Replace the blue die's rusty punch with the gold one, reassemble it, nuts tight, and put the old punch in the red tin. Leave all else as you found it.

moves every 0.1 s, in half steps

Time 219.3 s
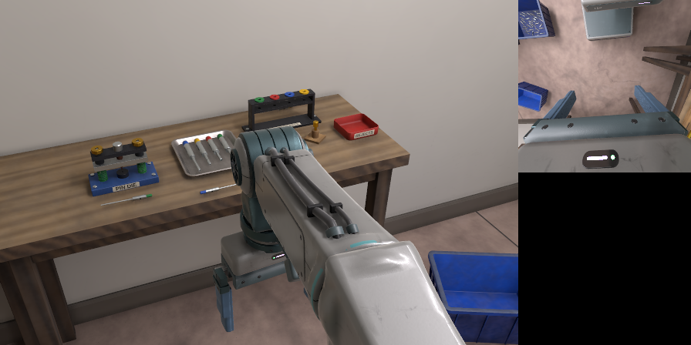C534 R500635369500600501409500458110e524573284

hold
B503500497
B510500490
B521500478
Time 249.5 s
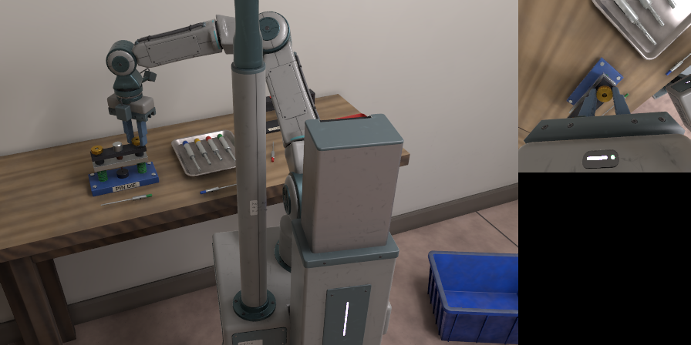C534 R417675547500600500596500471029e504605545

R500500500498376499500e504544537
R500500500498378499500
R500500500500414500500
R500500500500462500500
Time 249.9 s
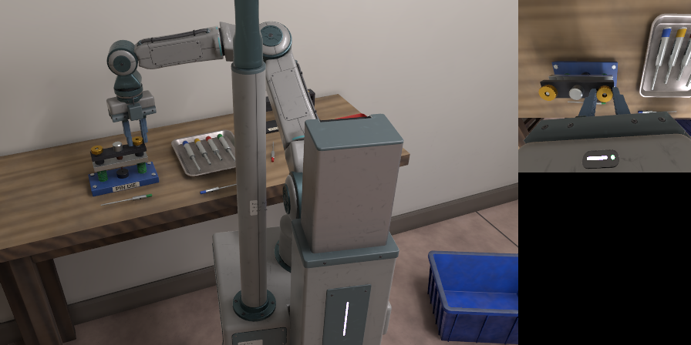C534 R417675548500600500588500548029e505613551

hold
hold
R500500500500500500510
R500500500500500500508
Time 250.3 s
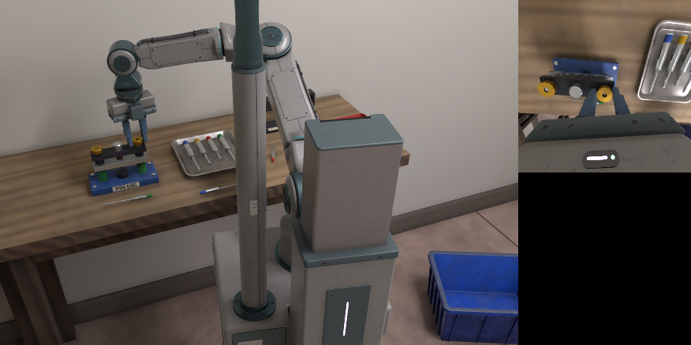C534 R417675548500600500586500551031e505613552

hold
hold
R500500500500504500500
R500500500500540500500e500490493
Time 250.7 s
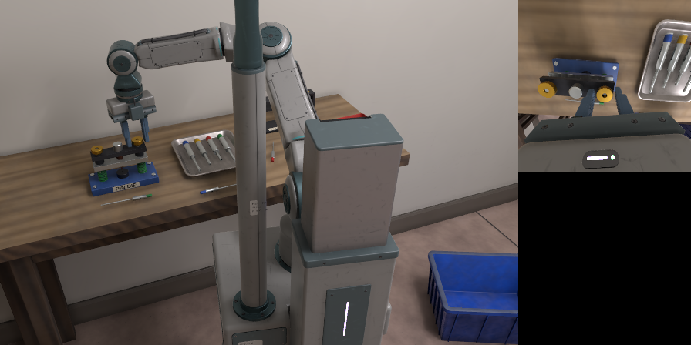C534 R417675548500600500588500548037e505613552

R500498500500588500500
R500498500500616500500
R500500500500624500500e497462466
R500500500500624500500
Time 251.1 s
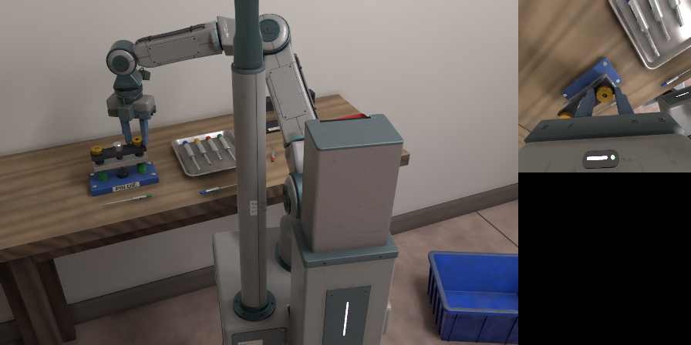C534 R417675548500600500595500469037e504606546

R501500498500624500500
R501498498503624500500e492464463
R502500501501626498500
R500500500500624500500
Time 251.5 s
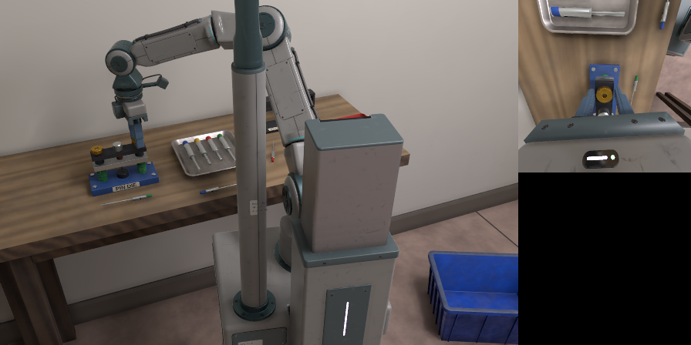C534 R417675548500600500535500406037e503599538

R500498500502624501500
R501498498502624501500e488474462
R500500500500624500500
R502502501500624500500
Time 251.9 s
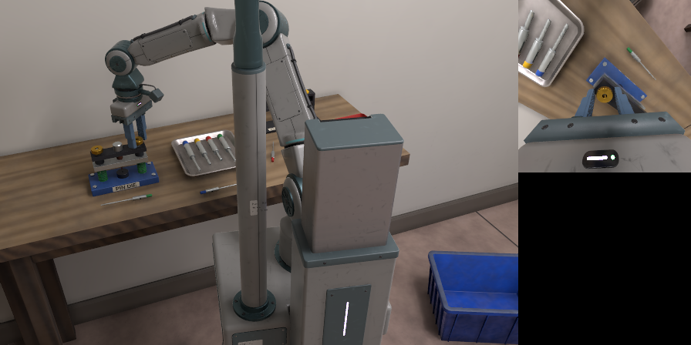C534 R417675548500600500450500414037e500593530

R500498500500624500500
R500498500500624500500e486484468
R500500500500624500500
R500500500501624498500
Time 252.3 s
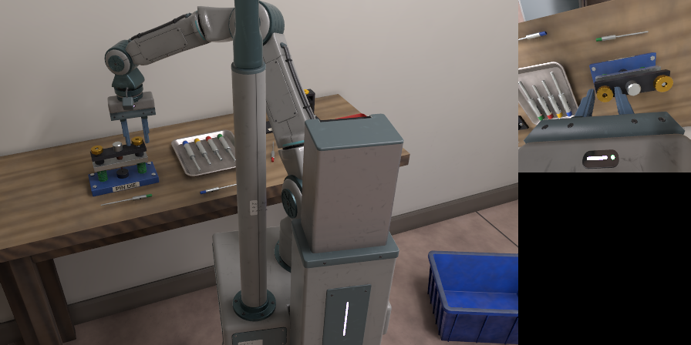C534 R417675547500600500401500484037e497590523

R500500500501624498500
R500500500502624501500e488492475
R500500500502624501500
R501498498502626501500
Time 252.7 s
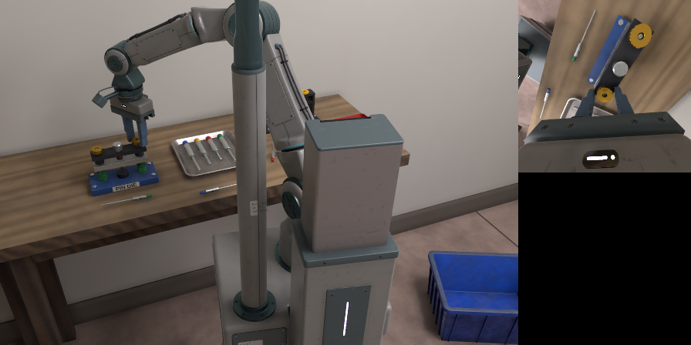C534 R417674547500600500426500567037e494588517

R498498499501624498500
R500500500501624498500
R502500501500622500500
R501500498502584501500
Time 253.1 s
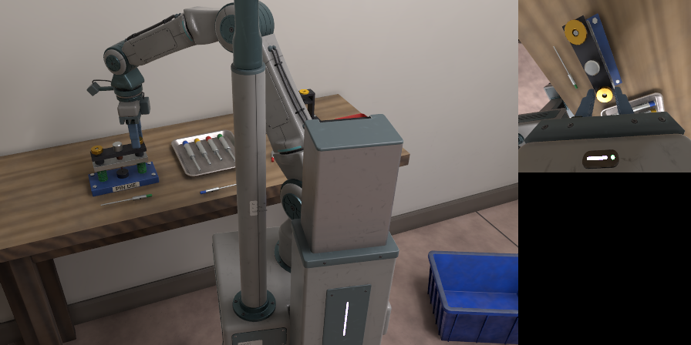C534 R416674547500600500503500600037e491587511

R500500500500536500463
R500500500500508500500
hold
hold
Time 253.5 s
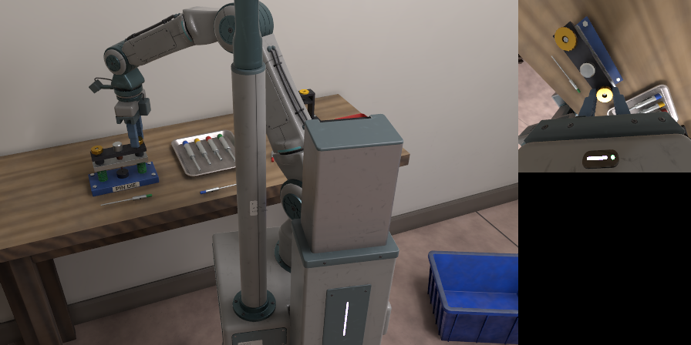C534 R416674547500600500511500599029e491586510

R500500500500496500500
R500500500500458500500e507502515
R500500500500412500500
R500500500500384500500
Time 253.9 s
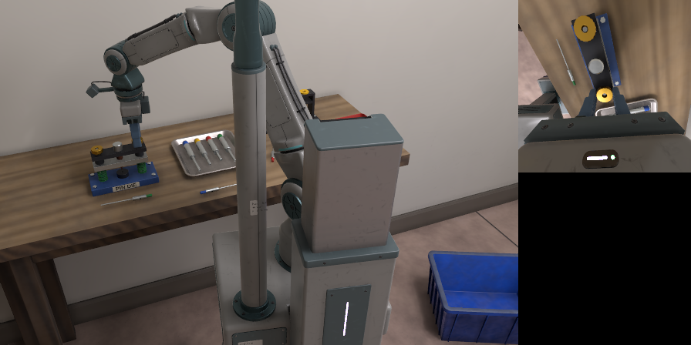C534 R416674547500600500471500596029e492587513

R500500500500376500500
R500500500498376499500
R500498500498376499500e517508529
R500498500497376500500
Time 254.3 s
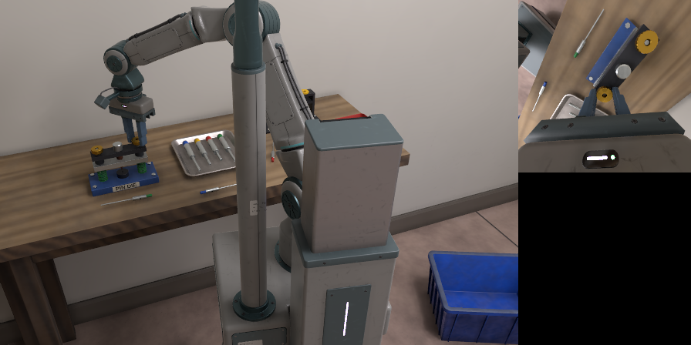C534 R416674547500600501407500538029e494588517

R500498500497374500500
R500498500498374499500
R500498500500376500500e516514533
R500498500498376499500
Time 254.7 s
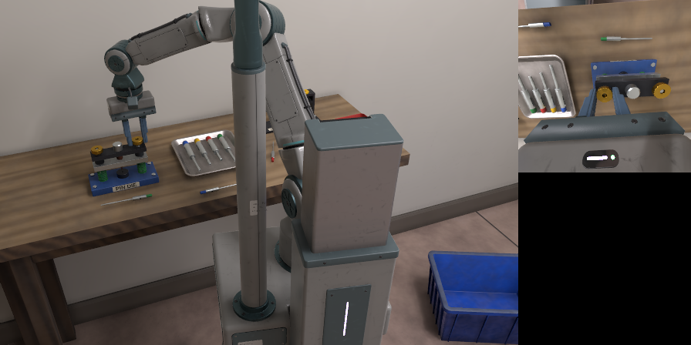C534 R417674547500600500413500451029e498590523

R500498500498376499500
R500498500500376500500
R500498500499376502500e517522539
R500498500497376500500
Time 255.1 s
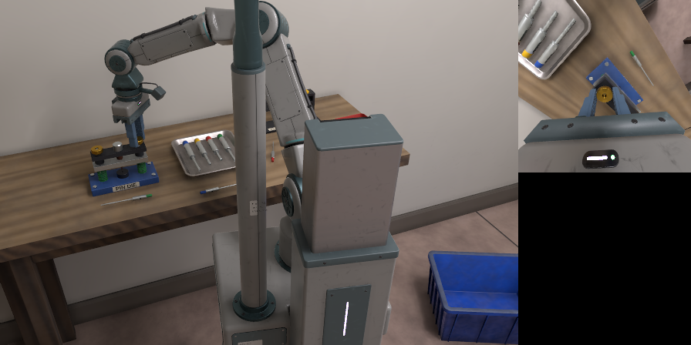C534 R417674547500600500483500402029e500594531

R500496500499374502500
R500496500499374502500e513528541
R500496500498376499500
R501496498498376499500
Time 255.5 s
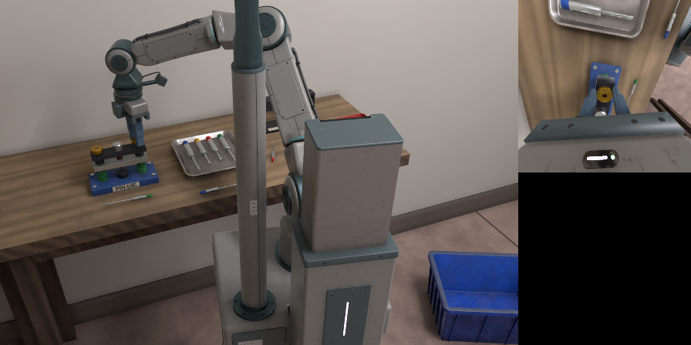C534 R417674548500600500566500425029e503600539

R501498498498376499500e510538541
R500500500499376502500
R500500500499376502500
R501500498500376500500e505542535
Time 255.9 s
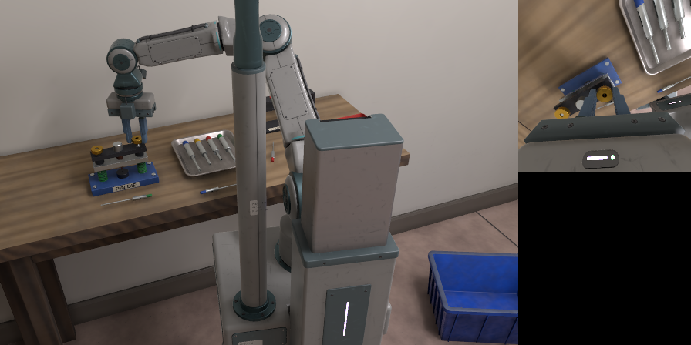C534 R417674548500600500600500504029e505607547

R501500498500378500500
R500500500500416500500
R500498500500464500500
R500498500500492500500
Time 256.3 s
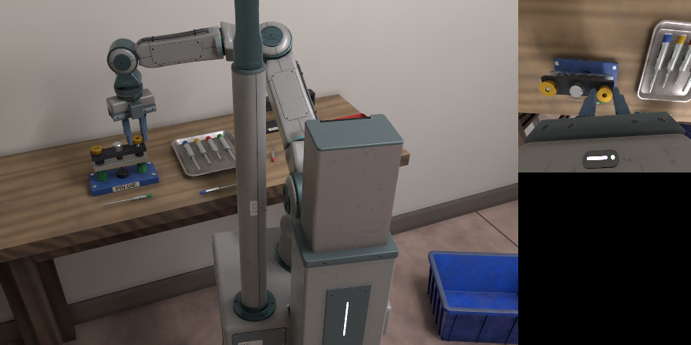C534 R417674548500600500586500550029e505613551

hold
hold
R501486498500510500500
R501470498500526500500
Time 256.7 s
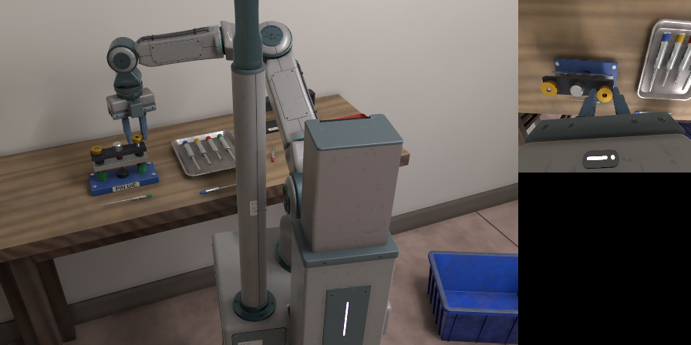C534 R417672548500600500589500546029e505612551

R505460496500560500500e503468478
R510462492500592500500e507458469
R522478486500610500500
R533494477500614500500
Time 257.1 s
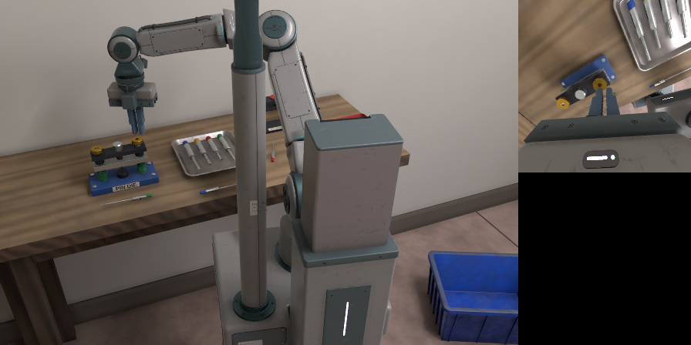C534 R420666545500600500599500483000e508604545

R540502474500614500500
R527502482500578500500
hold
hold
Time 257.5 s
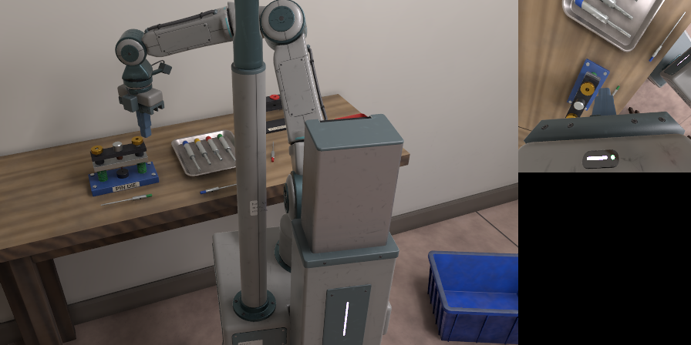C534 R424666542499600500581501442000e512595536

R500500500498500499500
hold
hold
R489500509500516500540
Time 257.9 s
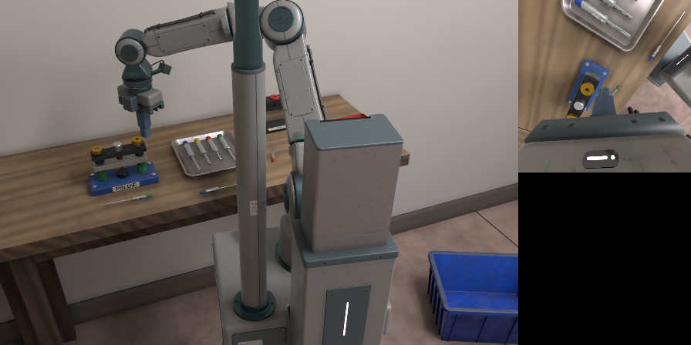C534 R424666542500600500581500441000e512595537

R475502519500534500540
R466504525501544498529
R468508521501544498500
R477518516502536501500
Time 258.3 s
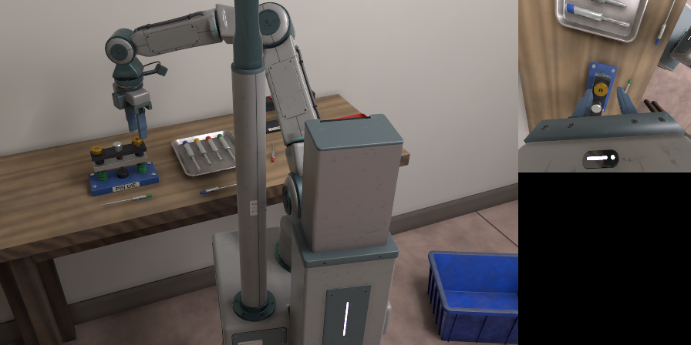C534 R418668547501600500560499420045e505597536

R488530511502526501500
R497534505500518500500
R500530500500512500500
R501518498
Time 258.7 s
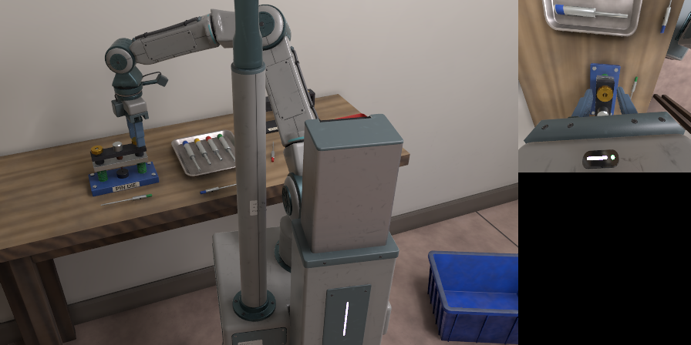C534 R417674548500600500550500413045e502598537

R500506500500502500460
R500502500500500500460
R500500500500500500461
hold
R500500500500494500500
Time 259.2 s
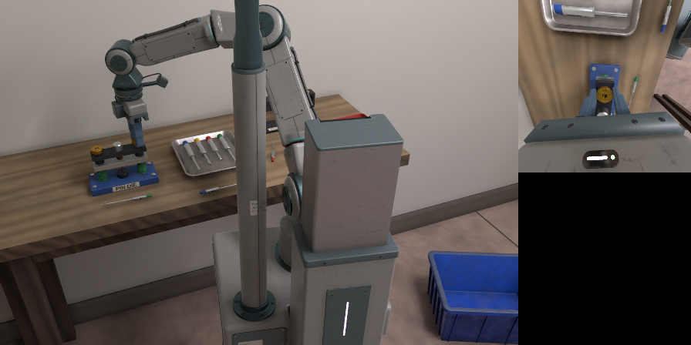C534 R417674548500600500549500413029e502598537

R500500500500456500500e506514519
R500498500499416502500
R500496500499394502500
R500496500500396500500
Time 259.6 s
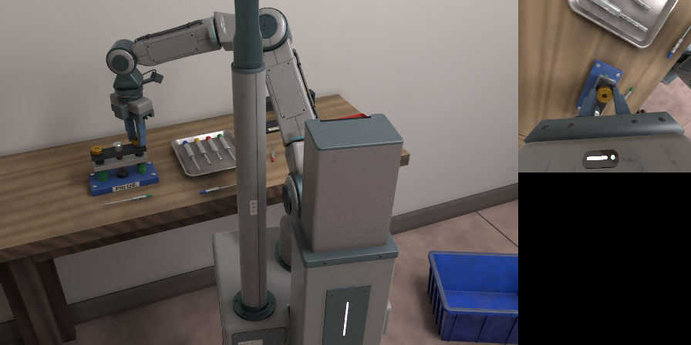C534 R417674548500600500584500445030e504602542

R498496499500430500500e504524522
hold
hold
hold
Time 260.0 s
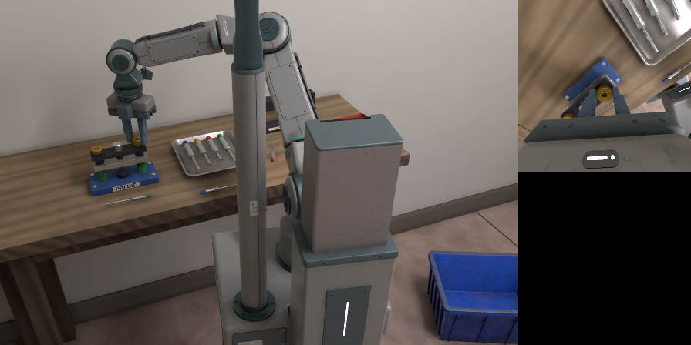C534 R417674548500600500596500472029e504605544

R500494500500498500500
R500492500
R500494500
R500496500
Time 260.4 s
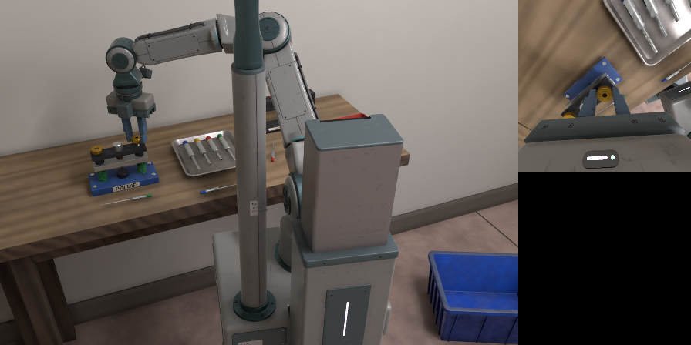C534 R417673548500600500596500473029e504605544

hold
hold
hold
R502488501
R502476501500504500500
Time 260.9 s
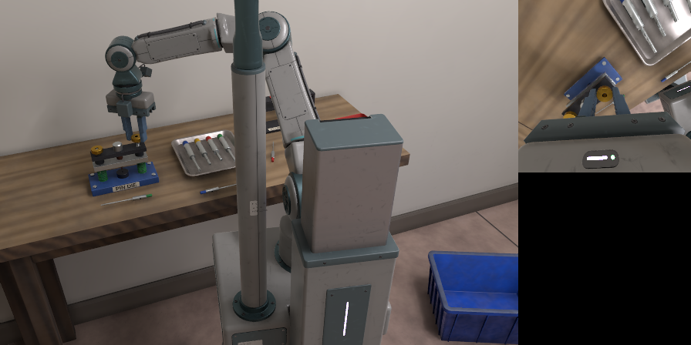C534 R417671548500600500596500473029e504604544

R501464498500528500500
R505460496500558500500
R520470485500584500500
R539488476500598500500e529450452
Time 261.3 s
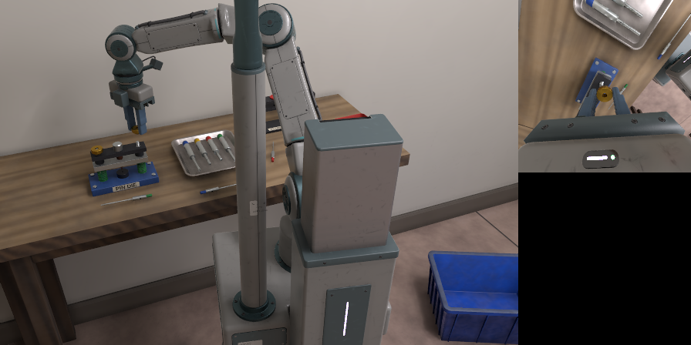C534 R419665546500600500575500434029e506598538

R550502467501606498500e537444443
R555508463501610498500e537442430
R558512460500610500500e534444421
R555518463500610500500
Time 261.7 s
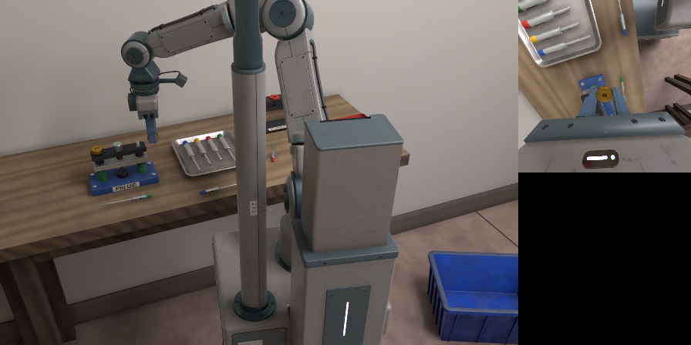C534 R431667538500600500507500400029e513586524

R549528468500610500500
R538540473500610500500
R527560482500610500500
R517576490500608500500
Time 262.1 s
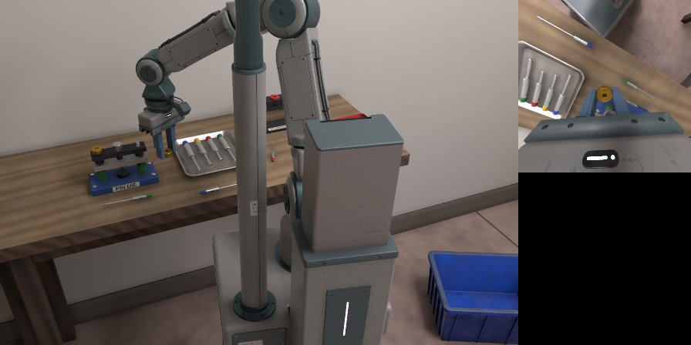C534 R438677534500600500434500425029e514580511

R506590495500598500500e469512520
R502594497500582500500
R500584500500550500500
R501566498
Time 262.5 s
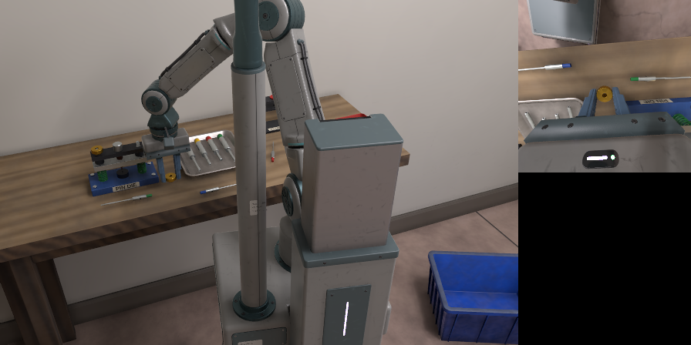C534 R438695533500600500406500465029e507583516

R501546498
R500534500
R500516500
R500506500500500500515
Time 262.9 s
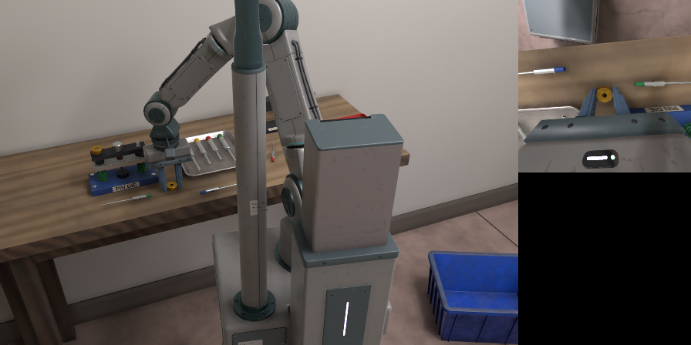C534 R438701533500600500406500465032e504585519

hold
hold
hold
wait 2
R502476501
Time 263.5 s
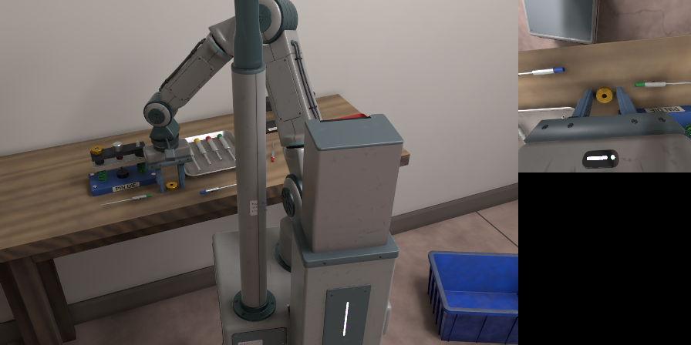C534 R438702533500600500406500465044e504586519

R502448501500502500500
R500420500500516500500
R497404500500534500500
R497396500500554500500
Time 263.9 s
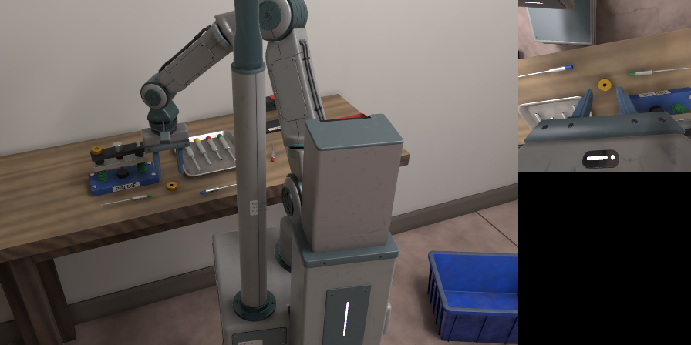C534 R438687533500600500403500476044e509581511

R489398502500568500500
R464412506500582500500
R435432508501590498500e472510512
R412462511501586498500
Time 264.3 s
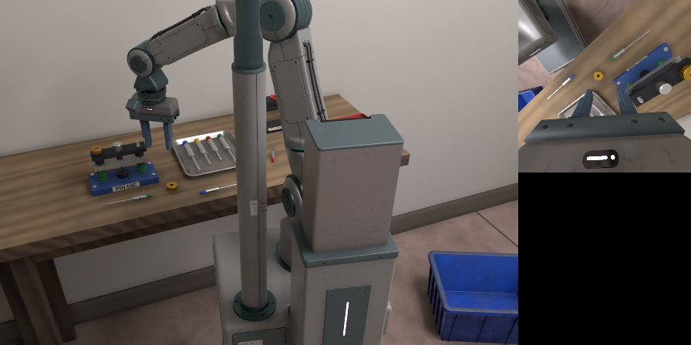C534 R431668534500600500405500531044e508578504

R399488512500578500500
R393502513500574500500
R392504512502572501500
R393504513502570501500
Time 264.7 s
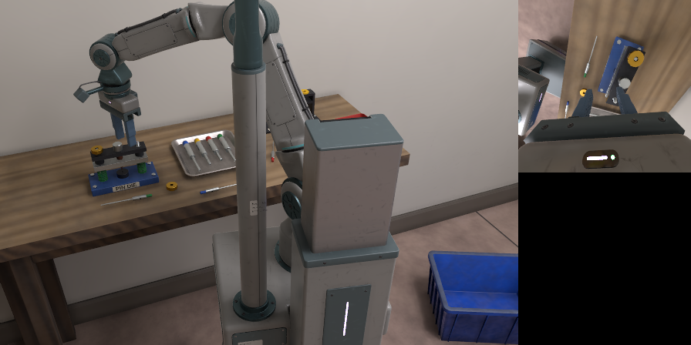C534 R410667536500600500435500576044e492587513

R399506512502570501500
R422518511502568501500
R447532506502562501500
R475540504502552501500
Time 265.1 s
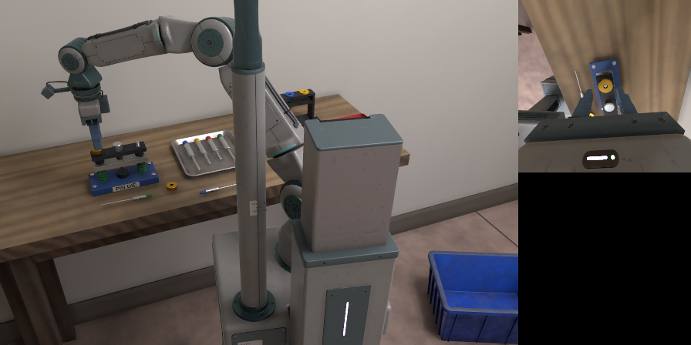C534 R393670538500600500477500597044e476596515

R493538503502540501500e489510505
R503524500500522500500
R503508500500508500460
R500500500500502500460
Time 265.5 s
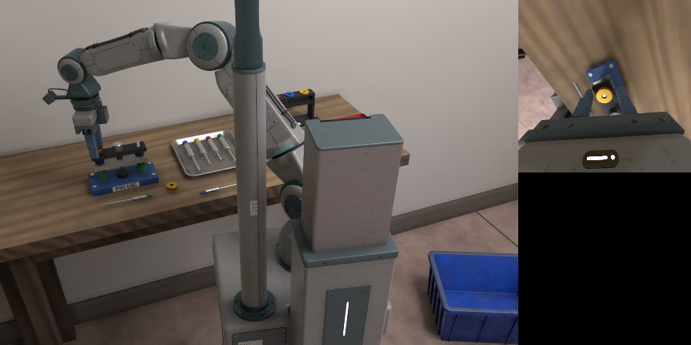C534 R392676538500600500496500600042e475598516

R500498500500500500460
R502498501500500500490
R502498501500500500490
R502498501500500500490
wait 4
R500498500500450500500
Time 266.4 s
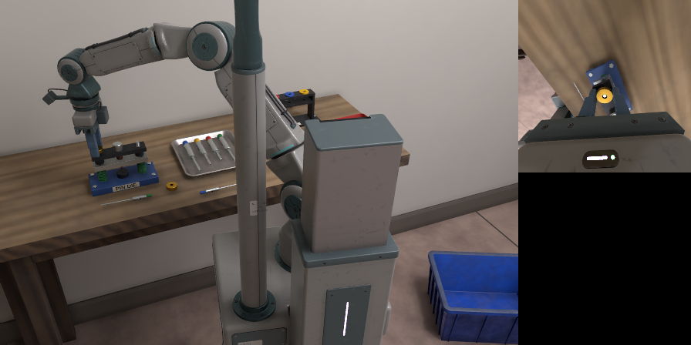C534 R392676538500600500496500600029e475598516

R502498501499400502500
R502498501499376502500
R502498501500376500500
R500498503498374499500e509514533
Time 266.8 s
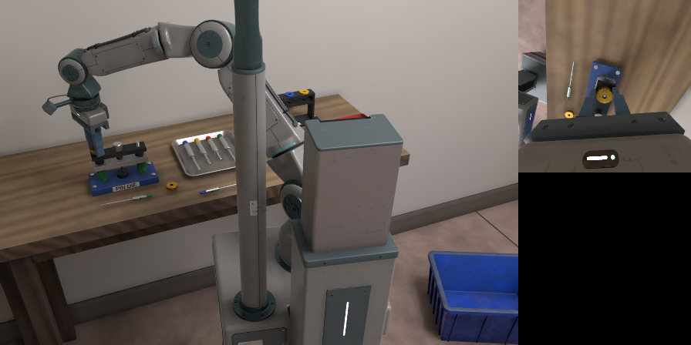C534 R392676538500600500427500569029e477599520

R500500503498374499500
R500500503498376499500
R500500503500376500500e509520533
R500500503500376500500
